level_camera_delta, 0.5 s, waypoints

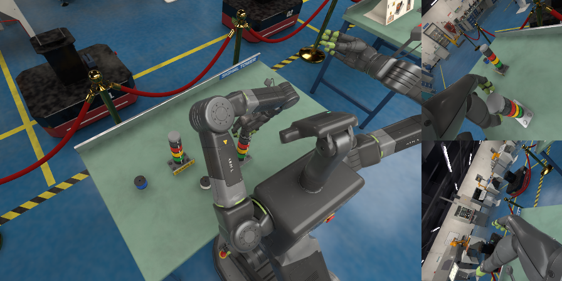R 360 408 646, -93 -7 36, 33 27 91, 96, tips 15 -12 123, 21 106 124, 4 106 125, -13 107 122, -28 104 102. L 148 749 549, 0 100 0, 98 0 21, 57, tips 15 -11 124, 24 -83 126, 6 -83 125, -10 -40 66, -21 -39 59. Base. Camera 970, 1 83 56, 100 -1 0

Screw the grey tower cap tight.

R500500500500500500500t500500500 L500500501500509500468t502474496i499513499m500512498r500501499l500500498 B500500500
